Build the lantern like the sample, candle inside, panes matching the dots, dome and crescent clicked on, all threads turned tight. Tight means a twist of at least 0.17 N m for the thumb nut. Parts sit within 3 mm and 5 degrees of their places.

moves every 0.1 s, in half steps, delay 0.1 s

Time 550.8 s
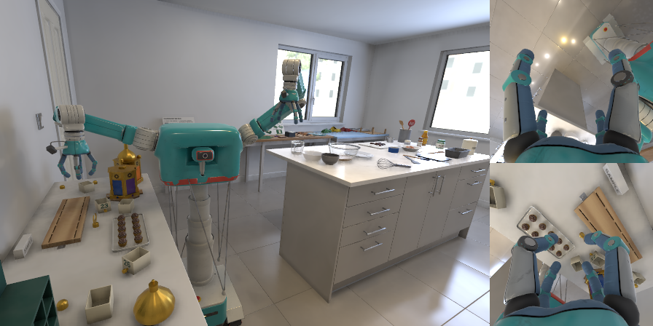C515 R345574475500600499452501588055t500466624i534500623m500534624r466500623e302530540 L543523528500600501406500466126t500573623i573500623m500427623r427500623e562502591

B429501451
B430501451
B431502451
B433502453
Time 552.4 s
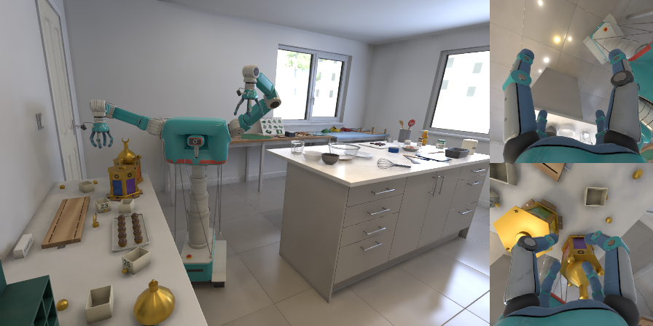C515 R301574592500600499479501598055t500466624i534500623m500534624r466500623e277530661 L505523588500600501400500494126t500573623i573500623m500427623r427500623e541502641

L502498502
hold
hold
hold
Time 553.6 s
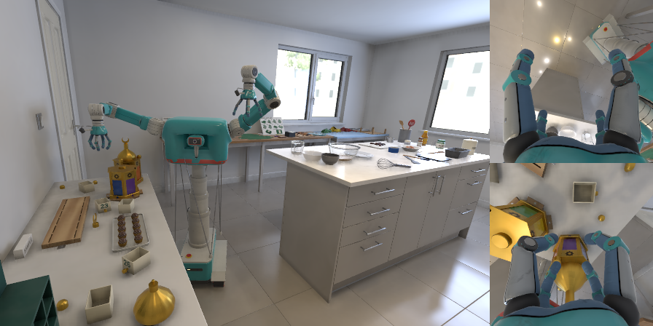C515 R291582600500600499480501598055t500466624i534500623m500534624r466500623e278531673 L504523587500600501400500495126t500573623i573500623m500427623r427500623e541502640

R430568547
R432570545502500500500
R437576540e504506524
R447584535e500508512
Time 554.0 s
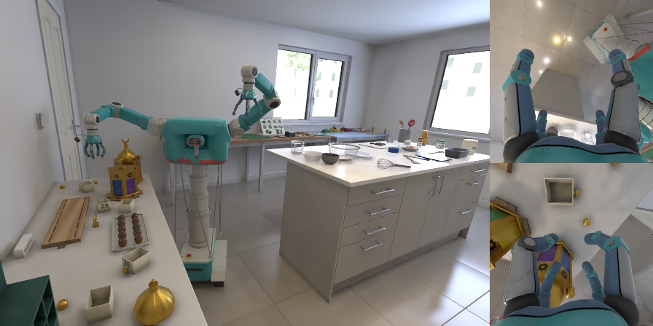C515 R276598609500600500480500598055t500466624i534500623m500534624r466500623e279532681 L504523587500600501400500495126t500573623i573500623m500427623r427500623e541502640

R462594526e497504494
R474600518e494500475
R485590510e491506467
R495576505
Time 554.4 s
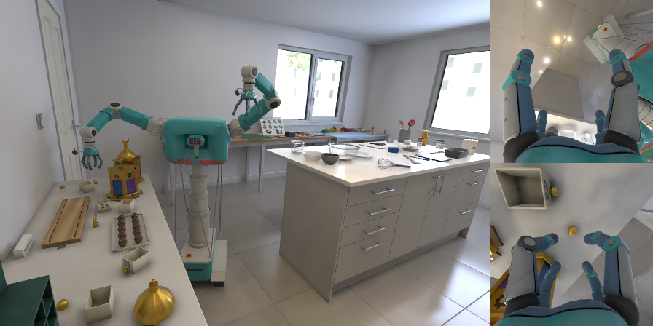C515 R268620614500600500480500598055t500466624i534500623m500534624r466500623e278533677 L504523587500600501400500495126t500573623i573500623m500427623r427500623e541502640

R498554502
R500532502
R500514500
R500506500
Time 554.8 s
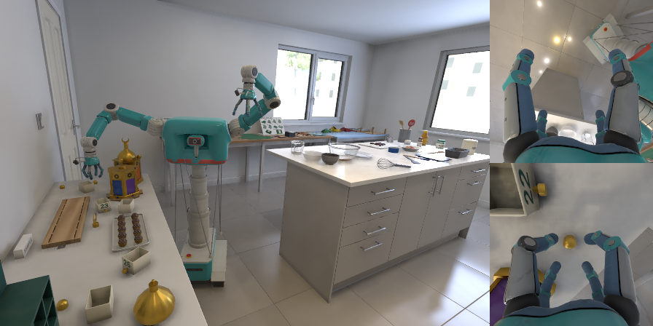C515 R268631614500600500480500598055t500466624i534500623m500534624r466500623e277533672 L504523587500600501400500495126t500573623i573500623m500427623r427500623e541502640

hold
hold
hold
hold
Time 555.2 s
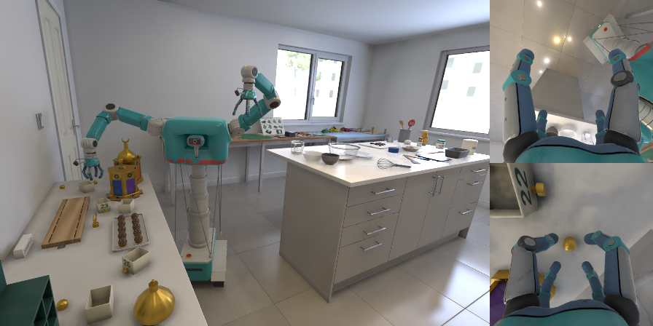C515 R268631614500600500480500598055t500466624i534500623m500534624r466500623e277533671 L504523587500600501400500495126t500573623i573500623m500427623r427500623e541502640

hold
hold
hold
R502504502t500506500i494500500m500494500r505500500
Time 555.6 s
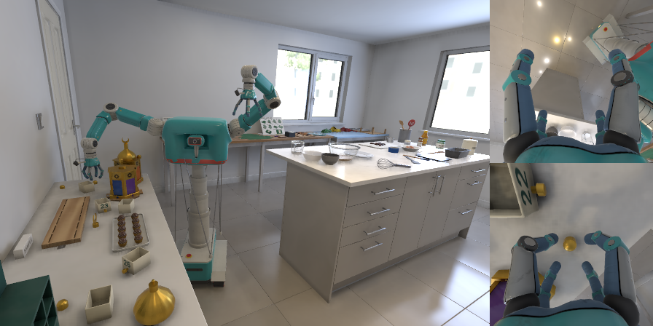C515 R268631614500600500480500598055t500466624i534500623m500534624r466500623e277533671 L504523587500600501400500495126t500573623i573500623m500427623r427500623e541502640

R506512501
R506524501t500507500m500494500r505500500
R504530501t500507500i494500500m500494500r505500500
R502526502t500507500i494500500m500494500r505500500
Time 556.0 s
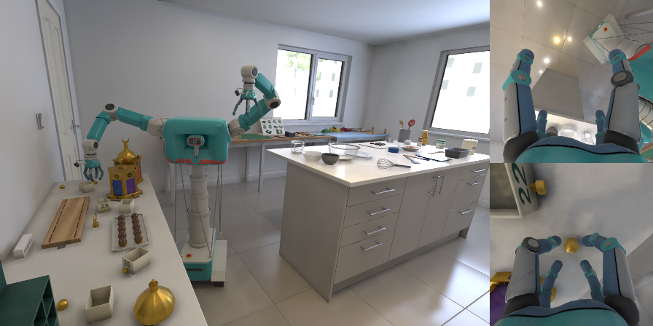C515 R269635614500600500480500598043t500472624i529500623m500529624r471500623e276534668 L504523587500600501400500495126t500573623i573500623m500427623r427500623e541502640

R500518502t500507500i494500500m500494500r505500500
Rt500507500i494500500m500493500r505500500
R500500500t500507500i494500500m500494500r505500500
Rt500507500i494500500m500493500r505500500
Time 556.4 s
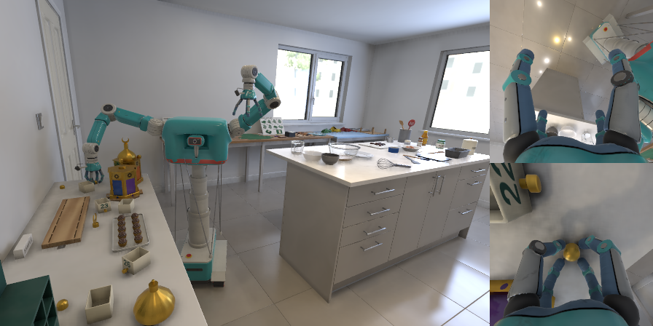C515 R269639615500600500481500598027t500481624i522500624m500522624r476500623e276534666 L504523587500600501400500495126t500573623i573500623m500427623r427500623e541502640

Rt500507499i494500499m500493499r505500499
Rt500501499i494500500m500498499r506500500
Ri499500500r505500500
Rr505500500
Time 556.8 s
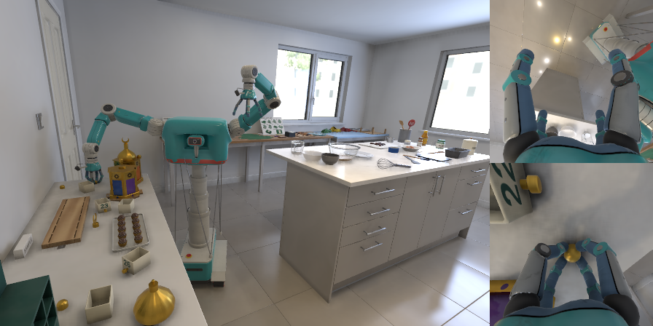C515 R269639614500600500481500598022t500484624i518500624m500519624r482500623e276534666 L504523587500600501400500495126t500573623i573500623m500427623r427500623e541502640

Rt500506498i494500497m500492497r503500498
Rt500509497i488500495m500487495r507500496
Rt500509496i487500494r508500495
Ri489500495
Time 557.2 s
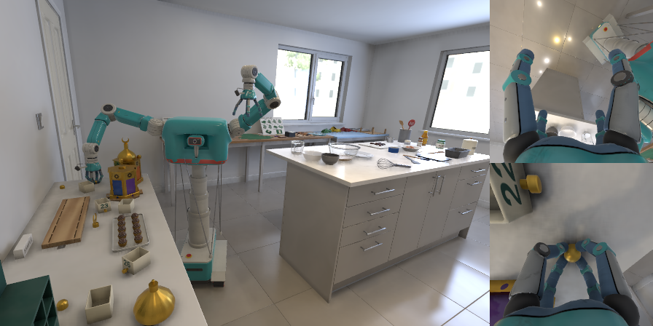C515 R269639614500600500481500598020t500485624i517500623m500518624r483500623e276534666 L504523587500600501400500495126t500573623i573500623m500427623r427500623e541502640

R500496502
R500484502500498500500
R500468500500494500500
R500446500500486500500
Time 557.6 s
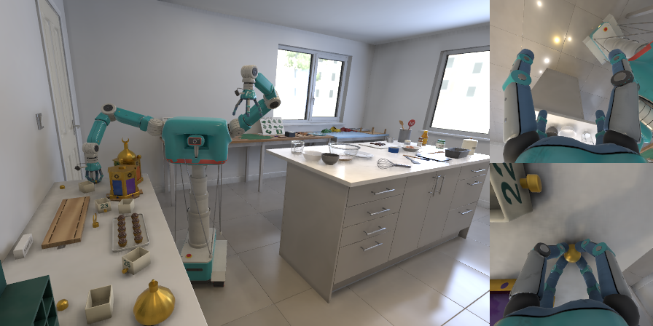C515 R269637614500600500479500598020t500485623i517500623m500519624r483500622e276534668 L504523587500600501400500495126t500573623i573500623m500427623r427500623e541502640

R500426500500478500500
R500416500500470498500
R500412500500464498500e509500547
R500412500500462500500t500509496i488500494m501486494r509500496e508504541
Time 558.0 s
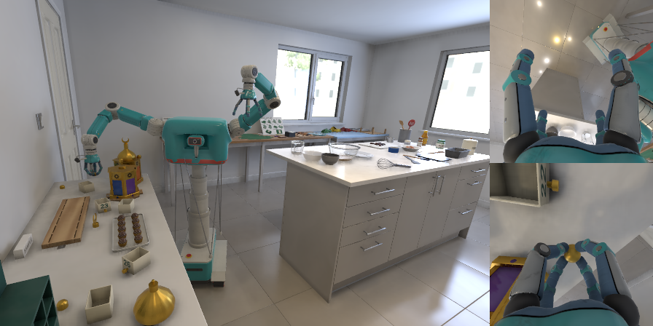C515 R269621614500600500461500592020t500486623i517500623m500519624r483500622e278532679 L504523587500600501400500495126t500573623i573500623m500427623r427500623e541502640

R504412499500462500500i486500493m501485493r510500495e509500533
R510414498502462500500t500510495i485500492m501484492r512500494e508498523
R515416494502462500500i485500493e504500514
R526420488500462500500m501484493e501502506
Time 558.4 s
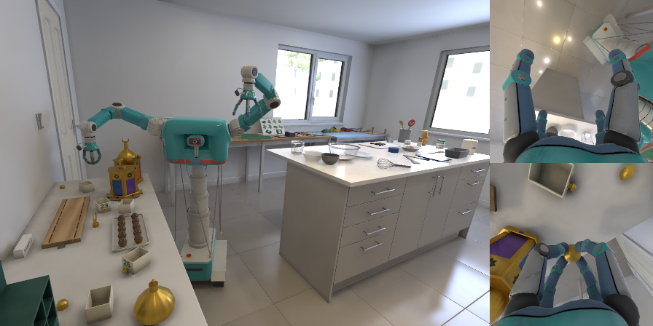C515 R270602614500600500436500577019t500486623i516500623m500518624r483500622e280532684 L504523587500600501400500495126t500573623i573500623m500427623r427500623e541502640

R538426486500462500500m501484493e498504498
R550434482500462498500
R559444477500462498500
R567456473502462500500
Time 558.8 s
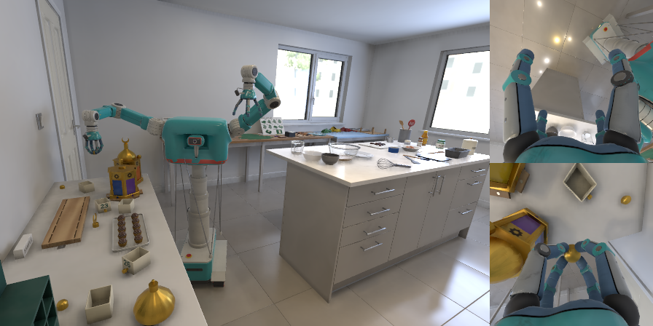C515 R279587610500600500416500555019t500486623i516500623m500518624r483500622e279533682 L504523587500600501400500495126t500573623i573500623m500427623r427500623e541502640

R573468472502462500500
R576480470500462498500
R578490470500464498500
R581496471500464500500
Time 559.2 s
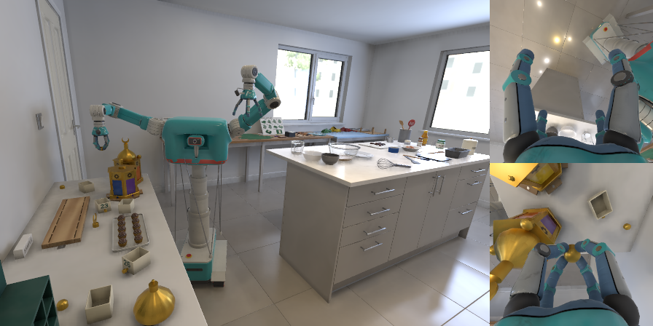C515 R296581604500600500404500528019t500486623i516500623m500518624r483500622e277531673 L504523587500600501400500495126t500573623i573500623m500427623r427500623e541502640

R581502471500462500500
R578510470500462498500
R573520472500462498500
R559534479500466498500
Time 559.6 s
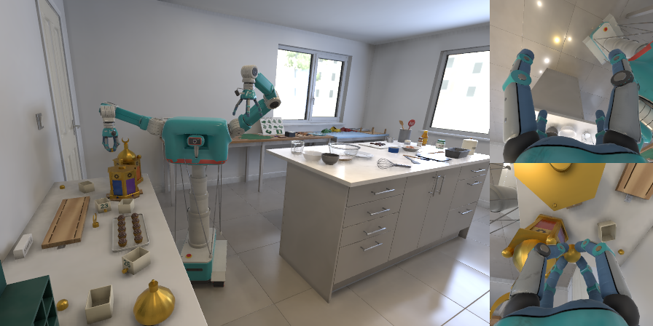C515 R313583598500600501400500500019t500486623i516500623m500518624r483500622e277530658 L504523587500600501400500495126t500573623i573500623m500427623r427500623e541502640

R544544485498472500500
R523540492498482500500
R508530499500490498500
R502516502
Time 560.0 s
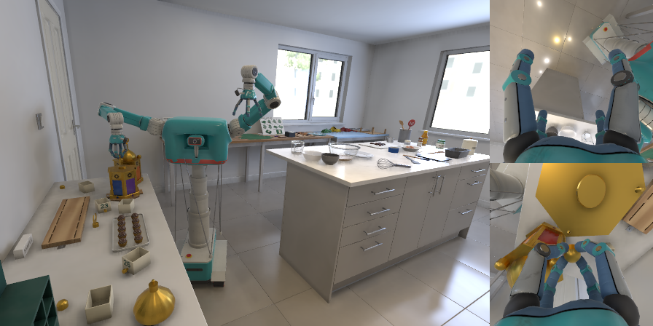C515 R321592595500600500402500481019t500486623i516500623m500518624r483500622e278531652 L504523587500600501400500495126t500573623i573500623m500427623r427500623e541502640

R500506502500498500500m501484493r511500495
Rm501484493
Rm501484493
Rm501484493
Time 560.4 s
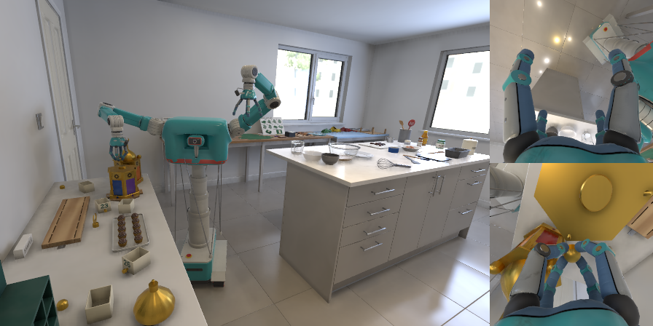C515 R322594595500600500402500480019t500486623i516500623m500518624r483500622e278531652 L504523587500600501400500495126t500573623i573500623m500427623r427500623e541502640

Rm501484492
Rm501484492
Rm501484492
Rm501484493
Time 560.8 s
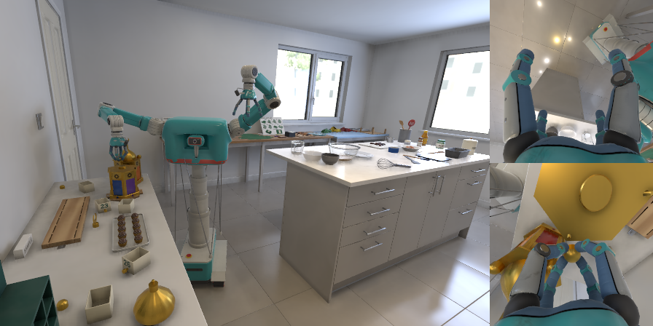C515 R322594595500600500402500480019t500486623i516500623m500518624r483500622e278531652 L504523587500600501400500495126t500573623i573500623m500427623r427500623e541502640

Rm502484493
Rm502484493
Ri485500492m502484492
Rm502484492
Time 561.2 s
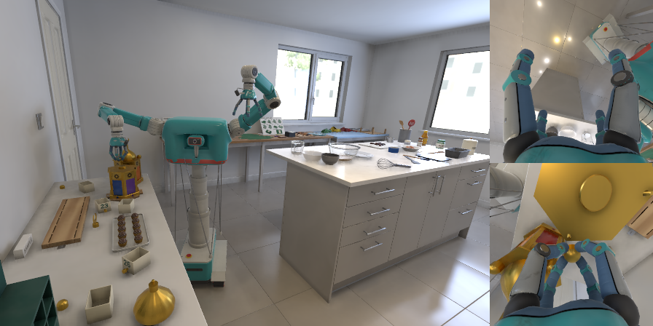C515 R322593595500600500402500480019t500486623i516500623m500518624r483500622e278531652 L504523587500600501400500495126t500573623i573500623m500427623r427500623e541502640

R504498499m502484492
R508500499m502484493
R508502499m502484493
R508502501m502484493
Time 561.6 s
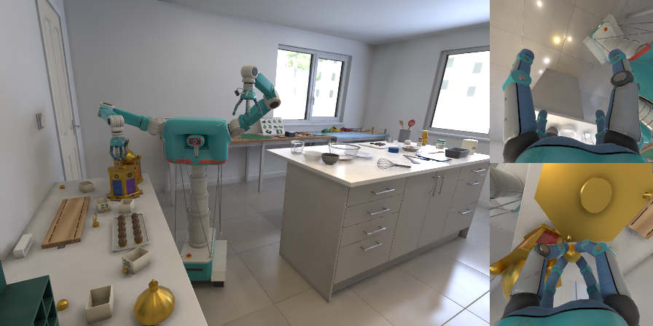C515 R323594594500600500402500480019t500486623i516500623m500518624r483500622e278531650 L504523587500600501400500495126t500573623i573500623m500427623r427500623e541502640

R508502501m502484493
R508504499m502484493
R508504499m502484492
R508502501m502484492
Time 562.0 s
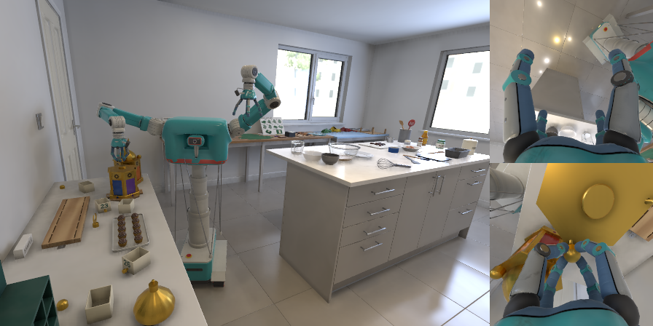C515 R324595594500600500402500480019t500486623i516500623m500518624r483500622e278531649 L504523587500600501400500495126t500573623i573500623m500427623r427500623e541502640

R506504501m502484492
R504504501498500500500m502484493
R502504502m502484493
R500506500m502484493
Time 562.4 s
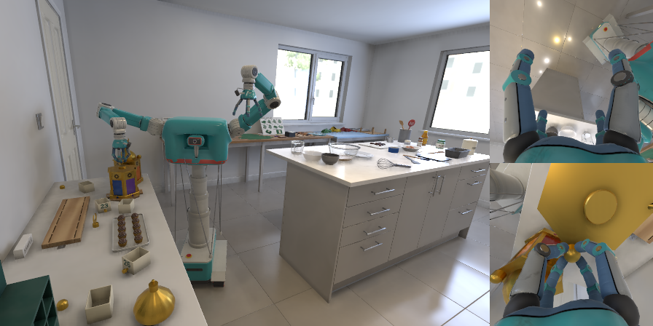C515 R326596594500600500402500480019t500486623i516500623m500518624r483500622e278532648 L504523587500600501400500495126t500573623i573500623m500427623r427500623e541502640

R500506500m502484492
R500504502m502484492
R500504502m502484492
R500506502m502484492
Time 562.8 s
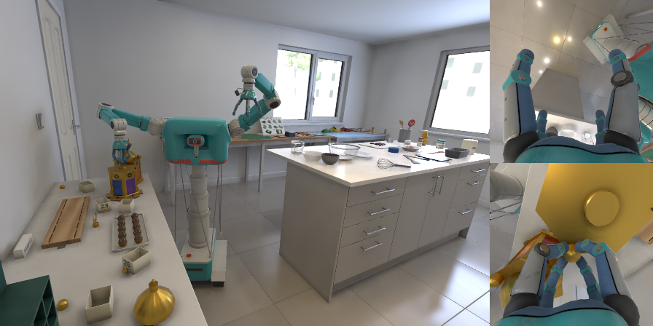C515 R326598594500600499402500480019t500486623i516500623m500518624r483500622e278532647 L504523587500600501400500495126t500573623i573500623m500427623r427500623e541502640

R500506502m502484492
R500496502m502484493
Rm502484493
Rm502484493
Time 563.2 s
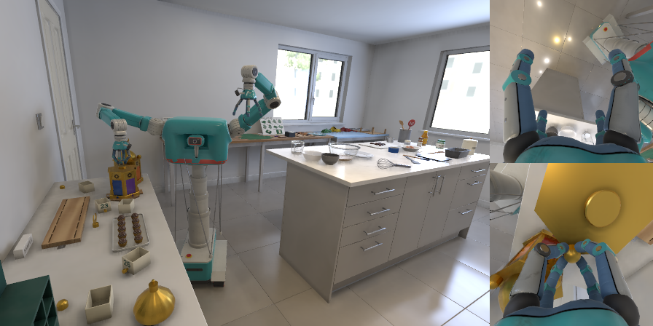C515 R326598594500600499402500480019t500486623i516500623m500518624r483500622e278532647 L504523587500600501400500495126t500573623i573500623m500427623r427500623e541502640

Rt500510496m502484492
Rm502484492
Rm502484492
R500498502500506500500m502484492
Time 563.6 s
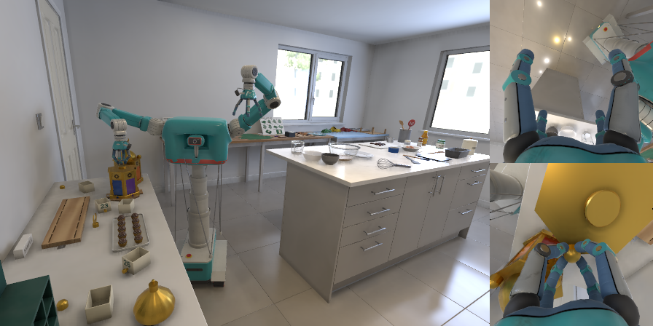C515 R326598594500600499402500480019t500486624i516500623m500518624r483500622e278532647 L504523587500600501400500495126t500573623i573500623m500427623r427500623e541502640

R500498500500528500500m502484492
R500500500500552500500m502484492
R500500500500574500500m502484492
R498500500500588500500m502484493
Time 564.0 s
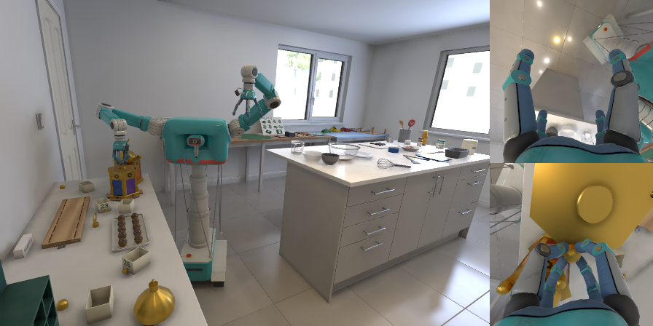C515 R326599594500600500400500508019t500486624i516500623m500518624r483500622e278532647 L504523587500600501400500495126t500573623i573500623m500427623r427500623e541502640

R498500500500592500500m502484493
R498500500500594500500m502484493
R498500500500594500500m502484492
R498500500500594500500i486500493m502484492
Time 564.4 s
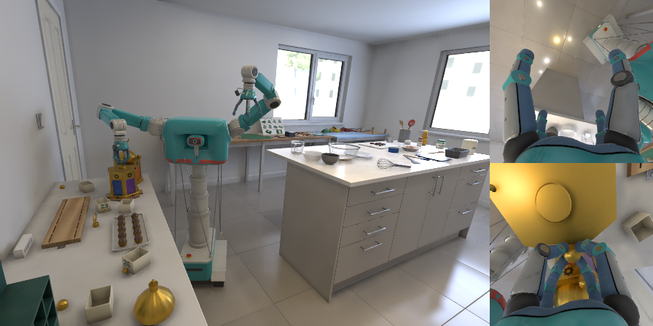C515 R325599593500600500429501570019t500486624i516500623m500518624r483500622e278532647 L504523587500600501400500495126t500573623i573500623m500427623r427500623e541502640

R498500502500594500500m502484492
R496500503500594500500m502484493
R496500503500594500500m502484493
R498500502500594500500m502484493
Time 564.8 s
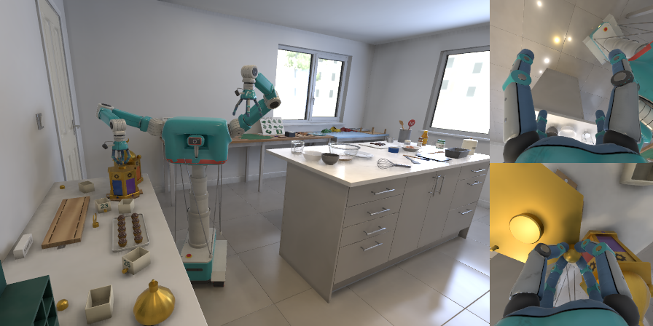C515 R325599593501600499492501600019t500485624i516500623m500518624r483500622e278533648 L504523587500600501400500495126t500573623i573500623m500427623r427500623e541502640

R498500502500594500500m502484493
R497500505500594500500m502484493
R499500504502594500500m502484492
R499500504502594500500m502484492
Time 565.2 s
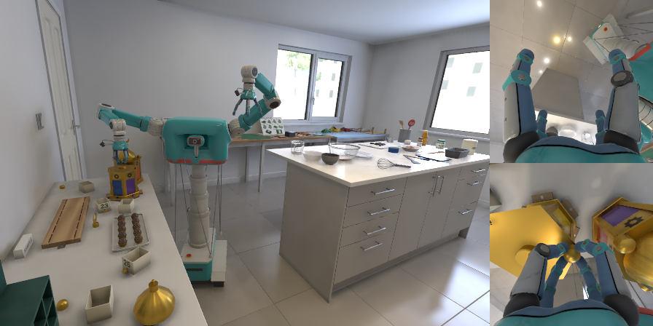C515 R325599593501600499559500581019t500485624i516500623m500518624r483500622e278533648 L504523587500600501400500495126t500573623i573500623m500427623r427500623e541502640

R499500504500594500500m502484492
R499498504500594502500t500510495m502484493
R499500504502594500500m502484493
R499500504500592500500m502484492
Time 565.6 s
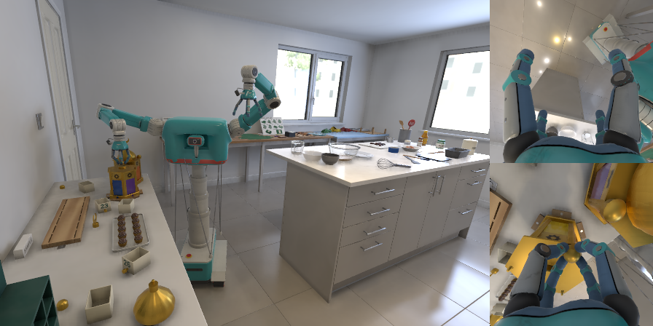C515 R325599594500600499597500523019t500486624i516500623m500518624r483500622e278533648 L504523587500600501400500495126t500573623i573500623m500427623r427500623e541502640

R501498504500592500500m502484492
R501500504500594500500m502484492
R501500504500574500500m502484493
R501498504500536500500m502484493
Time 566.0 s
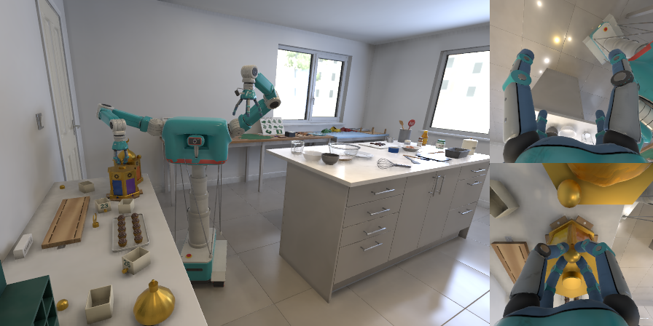C515 R325599594500600499590499456019t500486624i516500623m500518624r483500622e278533648 L504523587500600501400500495126t500573623i573500623m500427623r427500623e541502640

Rm502484493
Rm502484492
Rm502484492
Rt500505498i493500497m501492497r506500498
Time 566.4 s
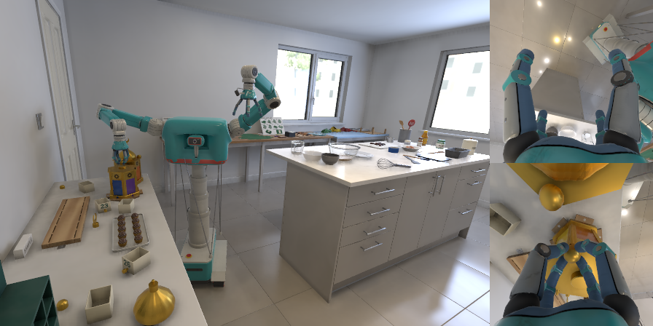C515 R325599594500600499585499448019t500486624i516500623m500518624r483500622e278533648 L504523587500600501400500495126t500573623i573500623m500427623r427500623e541502640

R501500504500496500500t500501500i500500501m500500501r501500500
R500500502500492500500t500498500i502500500m500501500r499500500
R500500502502486500500t500497500i503500500m500502500r498500500
R500498502500474500500t500496499i504500499m500503499r497500499
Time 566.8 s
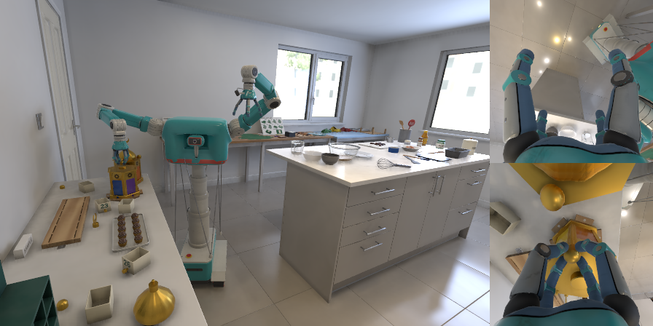C515 R325599594500600499587499451023t500484624i517500623m500520625r481500623e278533648 L504523587500600501400500495126t500573623i573500623m500427623r427500623e541502640

R500498502500458500500t500492500i506500500m500506499r493500500
R500498502500436500500t500494499i504500500m500504499
R500496500500414500500i503500500m500501499r497500500
R500496500500400500500r501500500
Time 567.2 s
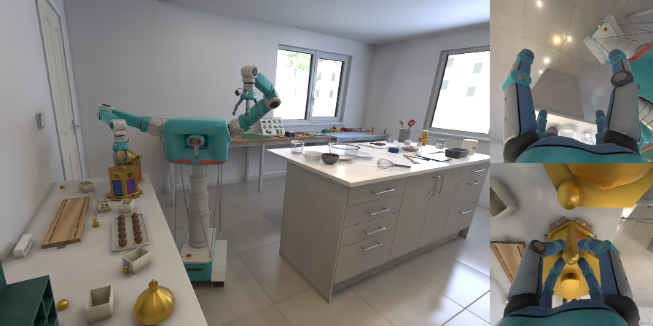C515 R325599594500600500599500489034t500477623i522500623m500524623r475500623e278533648 L504523587500600501400500495126t500573623i573500623m500427623r427500623e541502640

R500498500500396500500m500499500
R500498500500394500500
R500498502500394498500
R500498502500394498500
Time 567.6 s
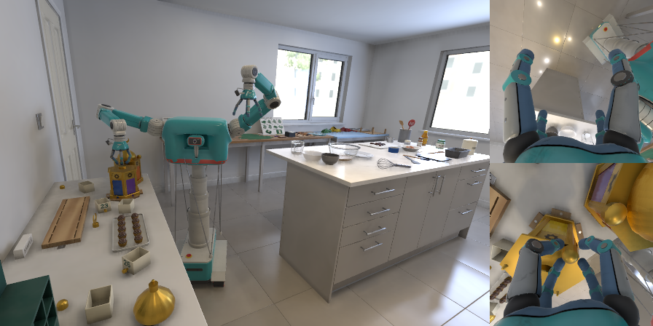C515 R325599594500600500578500563033t500477623i523500623m500523623r477500623e277534648 L504523587500600501400500495126t500573623i573500623m500427623r427500623e541502640

R500496500498394500500
R500496500498396500500
R500498502500396500500
R500498502500394500500
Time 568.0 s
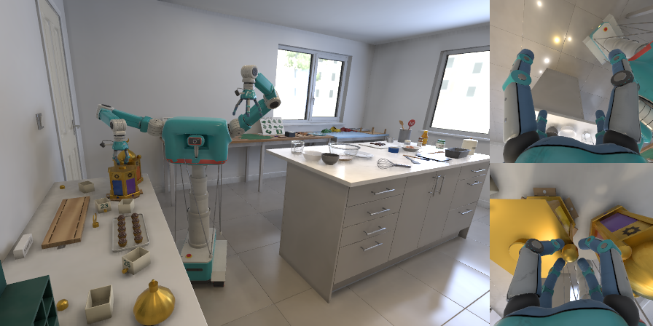C515 R325599594500600499509501600033t500477623i523500623m500523623r477500623e277534648 L504523587500600501400500495126t500573623i573500623m500427623r427500623e541502640

R500498502500394500500
R500498502500396500500e502494500
R500498500500396500500
R500496500500394500500
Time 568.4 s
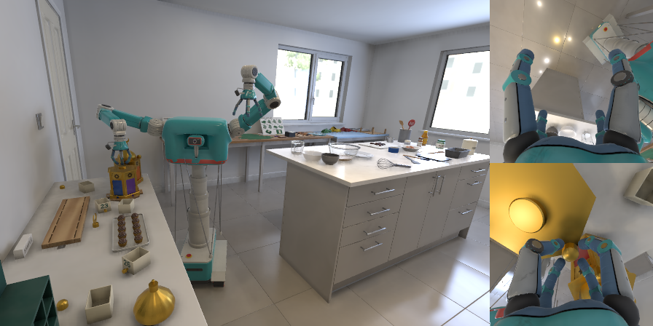C515 R325599594500600499435501576033t500477623i523500623m500523623r477500623e278533648 L504523587500600501400500495126t500573623i573500623m500427623r427500623e541502640

R500498502500394500500
R500498502500394500500
R500498500500394500500
R500498500500396500500
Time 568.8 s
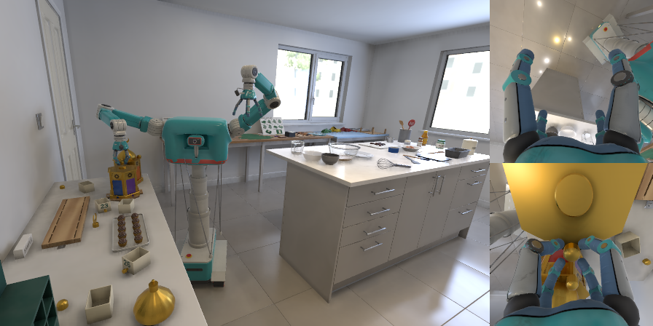C515 R325599594500600499400500506033t500477623i523500623m500523623r477500623e277534648 L504523587500600501400500495126t500573623i573500623m500427623r427500623e541502640

R500498502500396500500
R500498502500394500500
R500498502500394500500
R500498500500394500500
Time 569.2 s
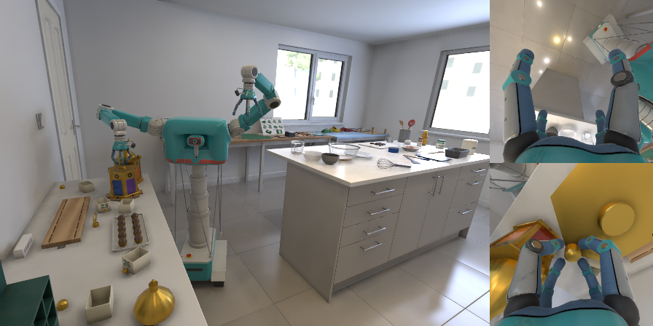C515 R325599594500600499426500433033t500477623i523500623m500523623r477500623e277534648 L504523587500600501400500495126t500573623i573500623m500427623r427500623e541502640

R500496500500394500500
R500496500502396500500
R500498502502396500500
R500498502500394500500
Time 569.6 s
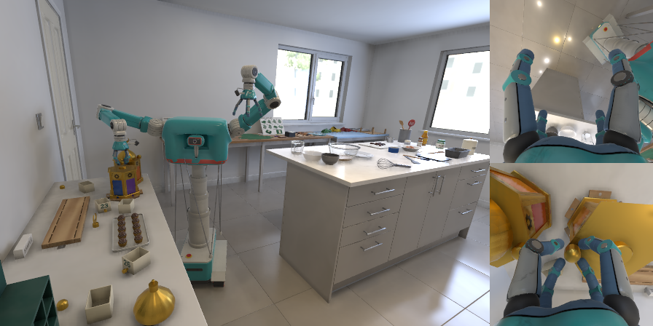C515 R325599594500600500486500401033t500477623i523500623m500523623r477500623e277534648 L504523587500600501400500495126t500573623i573500623m500427623r427500623e541502640

R500498502500394500500e500494502
R500498500500418500500
R500496500500462498500
R500498502500490500500
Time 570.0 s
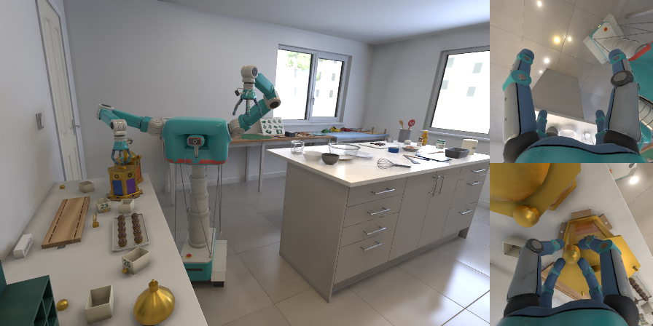C515 R325599594500600499556500417033t500477623i523500623m500523623r477500623e278533648 L504523587500600501400500495126t500573623i573500623m500427623r427500623e541502640

hold
hold
R500498500500504500500t500504500i496500500m500495500r504500500
R498500500500506500500
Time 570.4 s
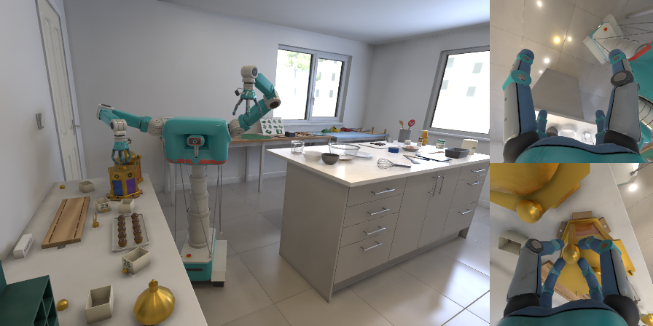C515 R325599594500600499559500419033t500477623i523500623m500523623r477500623e278534648 L504523587500600501400500495126t500573623i573500623m500427623r427500623e541502640

R498500500500510500500t500504500i496500500m500495500r504500500
R500498502500518500500t500504500i495500500m500495500r505500500
R500498502500534500500t500504500i495500500m500495500
R500498502500552500500t500504500i495500500m500499499r505500500
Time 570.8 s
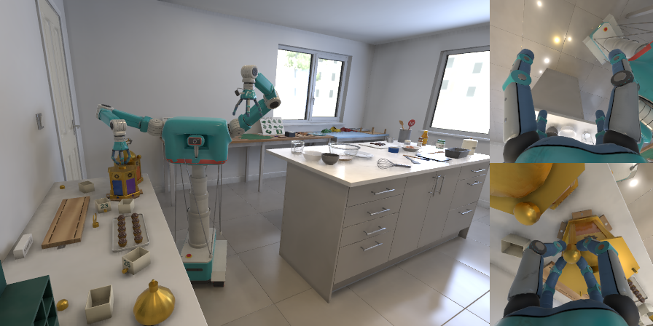C515 R325599594500600500550500413023t500482623i518500623m500519624r482500623e278534648 L504523587500600501400500495126t500573623i573500623m500427623r427500623e541502640

R500498502500574500500t500501500i499500500m500497499r501500500
R498498502500594500500t500505497i491500495m500489494r510500495
R498498500500604500500t500511494i483500490m500480490r518500490
R498498500500606500500t500515492i477500486m500475486r523500486
